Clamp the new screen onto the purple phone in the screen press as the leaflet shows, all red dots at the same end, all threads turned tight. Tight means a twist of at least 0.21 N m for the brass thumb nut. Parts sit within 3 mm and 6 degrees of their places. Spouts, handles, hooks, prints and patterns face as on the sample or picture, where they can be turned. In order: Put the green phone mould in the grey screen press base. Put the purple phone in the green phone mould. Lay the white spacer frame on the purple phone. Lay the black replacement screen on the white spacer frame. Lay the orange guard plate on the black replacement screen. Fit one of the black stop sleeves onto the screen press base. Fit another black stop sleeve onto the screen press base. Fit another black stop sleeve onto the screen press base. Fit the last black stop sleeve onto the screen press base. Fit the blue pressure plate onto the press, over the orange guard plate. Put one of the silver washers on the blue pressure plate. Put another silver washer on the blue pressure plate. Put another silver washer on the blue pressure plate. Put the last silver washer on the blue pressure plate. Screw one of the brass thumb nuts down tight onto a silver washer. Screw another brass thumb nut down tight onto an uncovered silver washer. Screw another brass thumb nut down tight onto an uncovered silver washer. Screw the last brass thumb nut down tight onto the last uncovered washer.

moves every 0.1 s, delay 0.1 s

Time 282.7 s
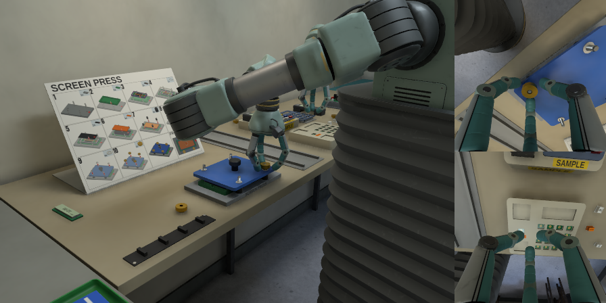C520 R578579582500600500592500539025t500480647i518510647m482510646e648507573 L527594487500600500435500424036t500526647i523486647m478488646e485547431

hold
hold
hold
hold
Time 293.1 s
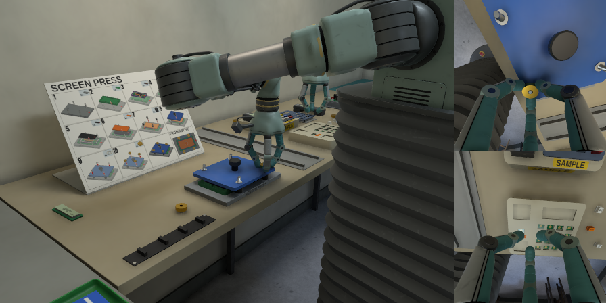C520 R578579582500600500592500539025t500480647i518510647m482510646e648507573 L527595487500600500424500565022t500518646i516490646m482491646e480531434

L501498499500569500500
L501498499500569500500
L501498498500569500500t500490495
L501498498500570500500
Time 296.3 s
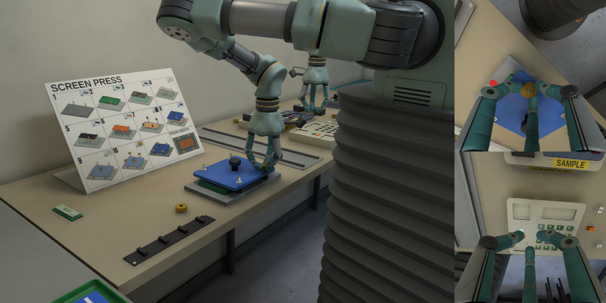C520 R578579582500600500592500539025t500480647i518510647m482510646e648507573 L527595486500600500551499414020t500516646i515485646m483497645e481500447

hold
hold
L501498501500501500500
hold
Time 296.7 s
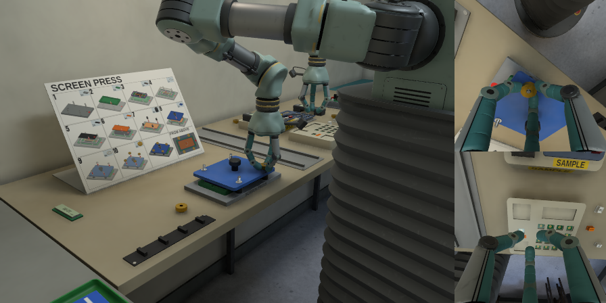C520 R578579582500600500592500539025t500480647i518510647m482510646e648507573 L527595486500600500545500411020t500516646i515485646m483497645e481501446

hold
hold
Rt500496500i503502499m497503500 Lt499490495i490516493m515498494
Rt500493500i506503499m494504500 Lt500497498i497506498m505499498
Ri505503500 Lt500501500i501500500m499499500
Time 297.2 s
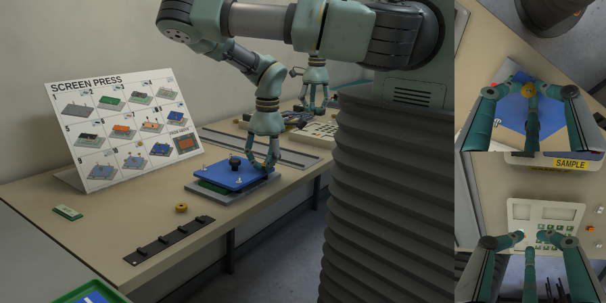C520 R578579582500600500592500539026t500479647i519511647m482510646e648507573 L527595486500600500546500411020t500517646i515485646m483498645e481501446

Lt500502500i503499500m499498500
Lt500503500i504499500m498496500
Lt500503500i504498500m498496500
Lt500506500i505500501m495493501
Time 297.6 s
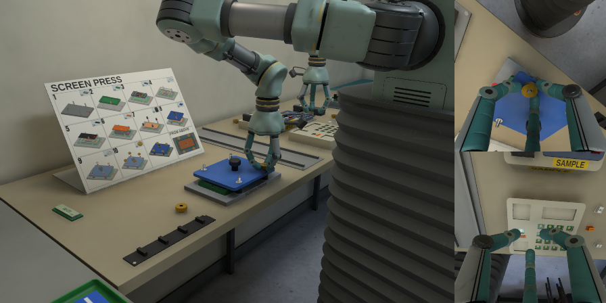C520 R578579582500600500592500539038t500473647i523513647m476514647e648507573 L527595487500600500545500411027t500520646i517484646m479497645e481501446

Li504502501m497491501
Li503503500
Li502502500m500496500
L501497498
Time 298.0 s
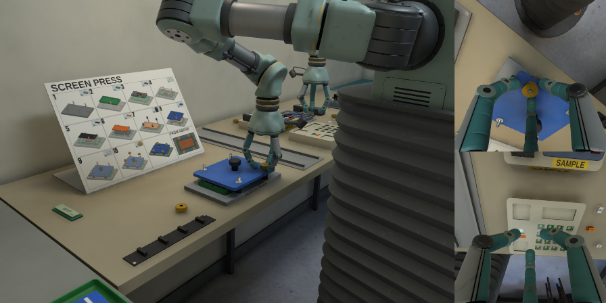C520 R578579582500600500592500539038t500473647i523513647m476514647e648507573 L527595487500600500545500411036t500526646i521485646m477488646e481501446

L501488498i501501500
L500477498500499500500
L494469494500490500500
L486468488500478500500
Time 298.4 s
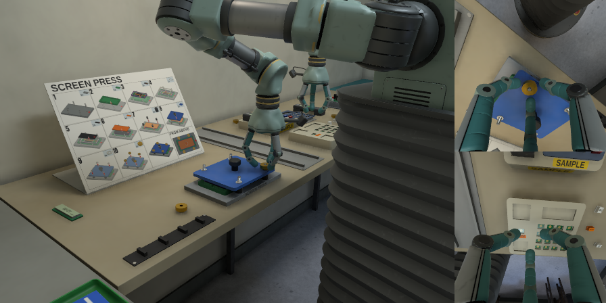C520 R578579582500600500592500539038t500473647i523513647m476514647e648507573 L527592487500600500545500411036t500526646i522487646m477487646e481499446

L478476481500465500500
L471485477500456500500
L468494474500450500500
L466497473500448500500
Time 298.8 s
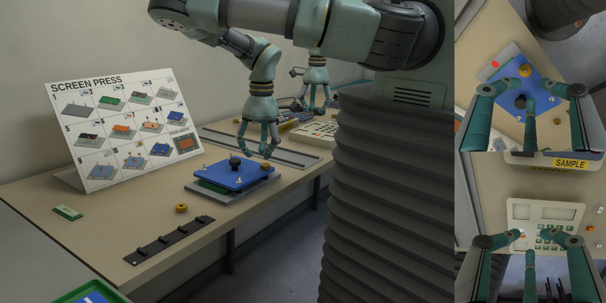C520 R578579582500600500592501539038t500473647i523513647m476514647e648507573 L521584482500600500569500428036t500526646i522487646m477487646e479495434

L466499473500447500500
L467499473500447500500
L467499473499447500500
L467499473499447500500
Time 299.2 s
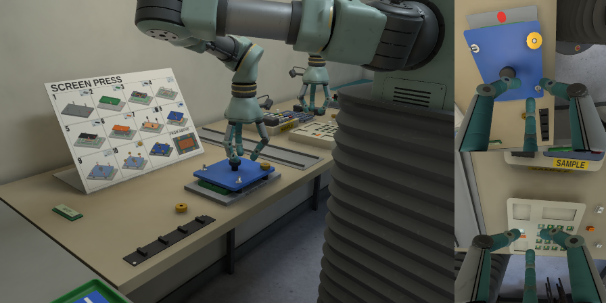C520 R578579582500600500592500539038t500473647i523513647m476514647e648507573 L509584473500600501599500484036t500526646i522487646m477487646e477500413

L466499473499447500500
L466499473500447501500
L466499473500447501500e507508462
L467499473500447501500e508507465
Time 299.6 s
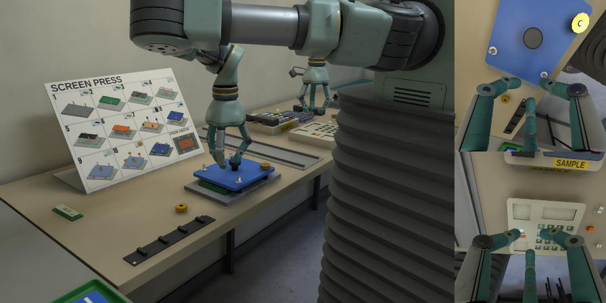C520 R578579582500600500592500539038t500473647i523513647m476514647e648507573 L499584466500600500594500534036t500526646i522487646m477487646e478503402

L467498473500447500500e509506465
L467498473500447500500e509508469
L467498473500447500500e510507470
L467500474499448500500
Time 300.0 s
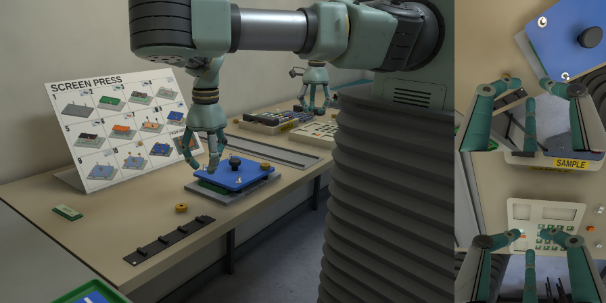C520 R578579582500600500592500539038t500473647i523513647m476514647e648507573 L487584457500600500554499584036t500526646i522487646m477487646e481506387

L469511475499451500500
L473521478499456500500
L481529484500469501500
L490529491500482501500
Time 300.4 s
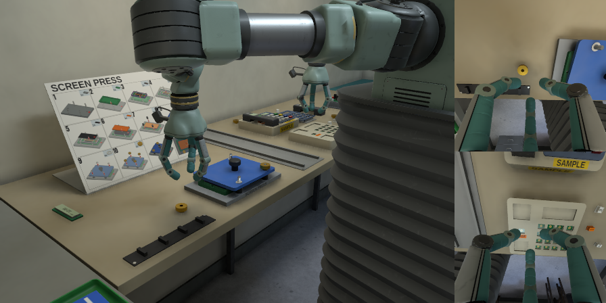C520 R578579582500600500592500539038t500473647i523513647m476514647e648507573 L477588449501600500504500600036t500526646i522487646m477487646e483509381

L496521496500492501500
hold
hold
hold
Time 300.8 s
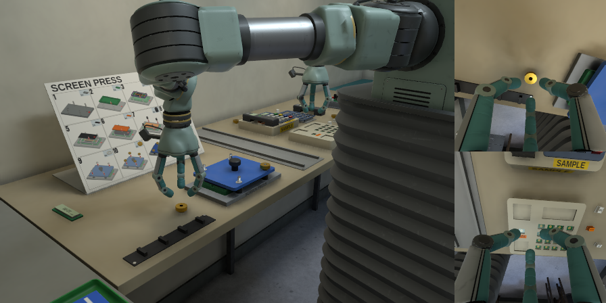C520 R578579582500600500592500539038t500473647i523513647m476514647e648507573 L475594448500600500493500600036t500526646i522487646m477487646e483510382

L502499499
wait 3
L502498500
L502498501
hold
hold
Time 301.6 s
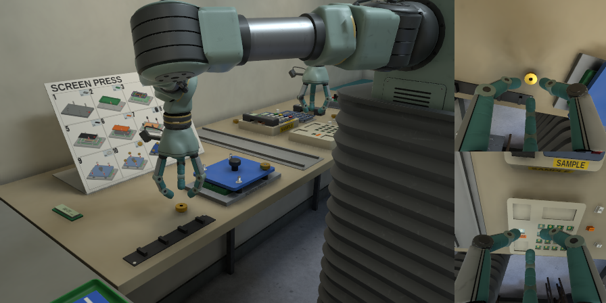C520 R578579582500600500592500539038t500473647i523513647m476514647e648507573 L475595448500600500493500600036t500526646i522487646m477487646e483510382

hold
hold
L501507500t500502500i501499500m499499500
L501516500
L501522500
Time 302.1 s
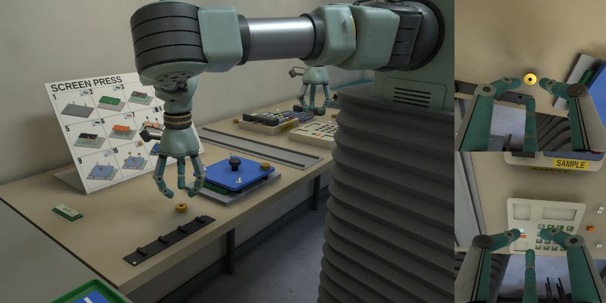C520 R578579582500600500592500539038t500473647i523513647m476514647e648507573 L475596448500600500493500600038t500527646i523486646m476487646e483511383

L501521500i501500500
L501518500
L501514500
hold
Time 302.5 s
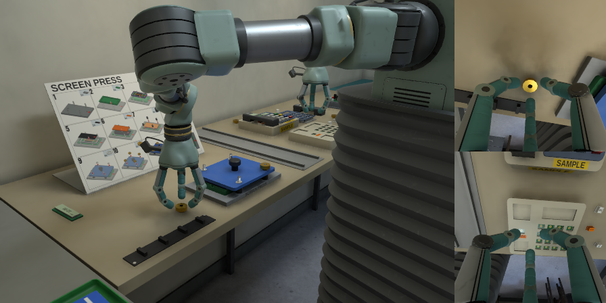C520 R578579582500600500592500539038t500473647i523513647m476514647e648507573 L475602448500600500493500600039t500528646i524486646m476486646e482512385

hold
hold
L501499500
hold
hold
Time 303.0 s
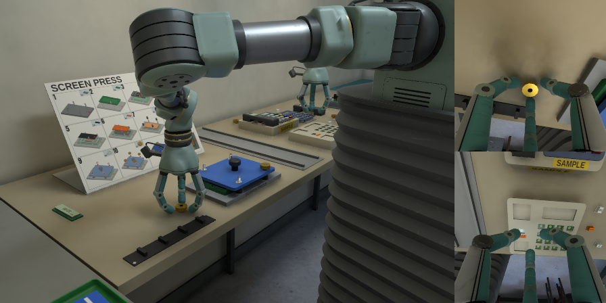C520 R578579582500600500592500539038t500473647i523513647m476514647e648507573 L475605448500600500493500600040t500528646i524486646m476486646e482513386

Lt500496500i496502500m504502500
hold
Lt500496500i496502500
Lt500496500i496502500m504502500
Lt500496500i496502500
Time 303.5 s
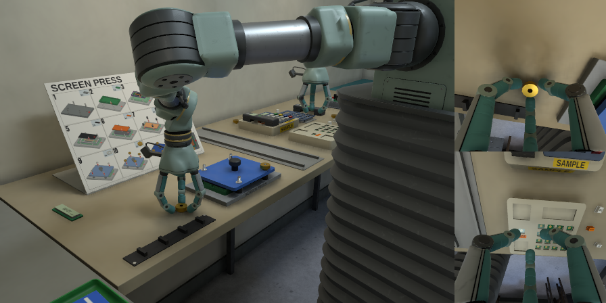C520 R578579582500600500592500539038t500473647i523513647m476514647e648507573 L475605448500600500493500600031t500523646i520488646m479488646e482513386

Lt500496500i496503500m504502500
Lt500496500i496503500m504502500
Lt500501500i500501500m500499500
Lt500497498i495503497m505503497
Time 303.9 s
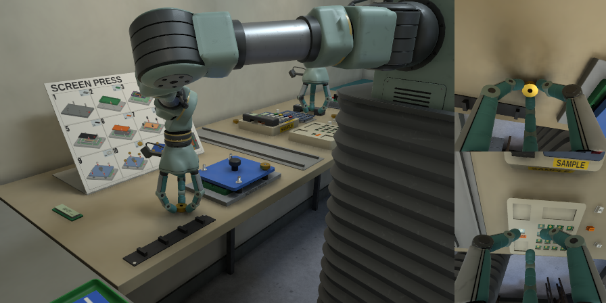C520 R578579582500600500592500539038t500473647i523513647m476514647e648507573 L475605448500600500493500600024t500520647i517490647m482490647e482513386

Lt500492496i489506494m510506495
Lt500489495i486508492m513508493
Lt500490496i487507493m512507494
L502495500m512506494
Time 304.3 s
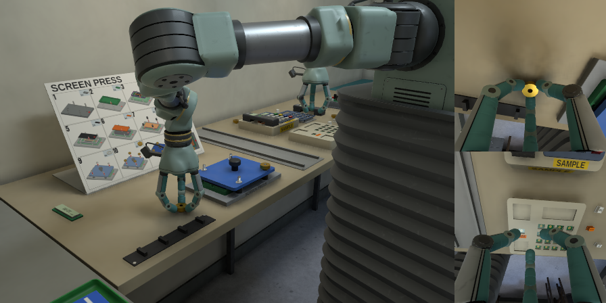C520 R578579582500600500592500539038t500473647i523513647m476514647e648507573 L475605448500600500493500600022t500519646i516491646m483491645e482513386

L502489500
L501476500
L501462499
L504451504500493500500
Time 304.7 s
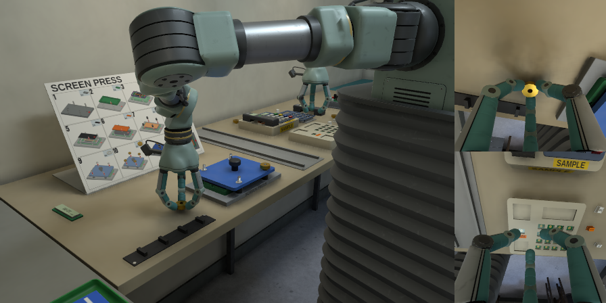C520 R578579582500600500592500539038t500473647i523513647m476514647e648507573 L475601448500600500493500600022t500519646i516490646m483491645e482511384

L508447512500483500500e501485502
L512454522500470500500
L516468529500459500500
L518483534499452500500
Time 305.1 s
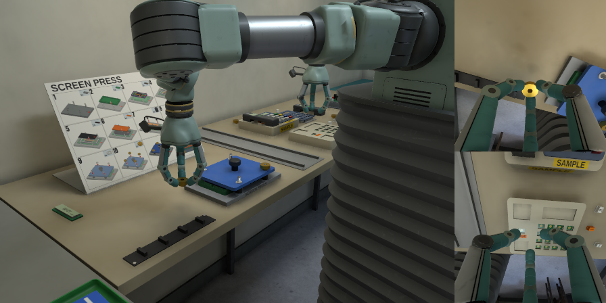C520 R578579582500600500592500539038t500473647i523513647m476514647e648507573 L476587451500600500479499598022t500519646i516490646m483491645e483508383

L520493536499448500500
L520497537500447500500
L520498537500447500500
L520498537500447500500
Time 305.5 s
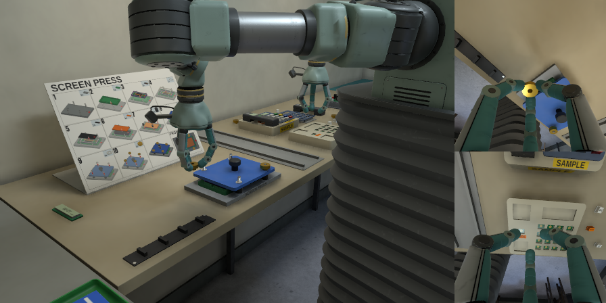C520 R578579582500600500592500539038t500473647i523513647m476514647e648507573 L482584462500600500432500574022t500519646i516490646m483491645e479507393

L520498537500447500500i488508493m513505494e492504542
L520499537500446500500e494503544
L520498538501446500500
L520499538501446500500
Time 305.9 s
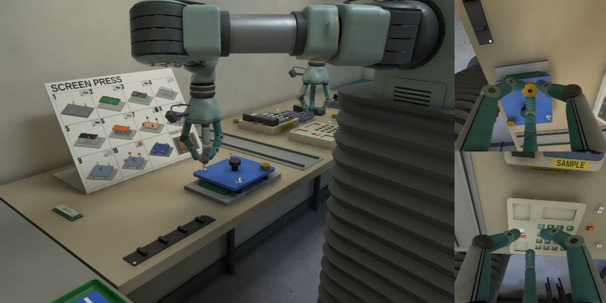C520 R578579582500600500592500539038t500473647i523513647m476514647e648507573 L488584475500600500402500518022t500519646i516491646m484491645e476508409

L520498537500446500500
L520498537500446500500
L520498537500447500500
L520499537500447500500
